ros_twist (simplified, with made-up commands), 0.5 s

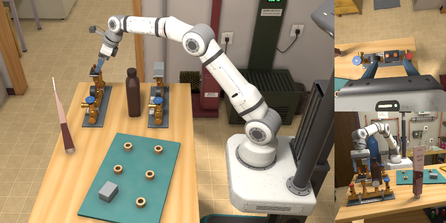R 746 -319 209, 47 2 -88, 3 -100 0, 72. Base. Camera 371 989 1035, 4 -77 -64, -100 -6 0

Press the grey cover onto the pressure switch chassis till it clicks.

twist: {linear: {x: -0.064, y: 0.220, z: -0.021}, angular: {x: 0.00, y: -0.01, z: -0.18}}
gripper: {position: 0.080}
cmd_vel: {linear: {x: 0.000, y: 0.000}, angular: {z: 0.000}}
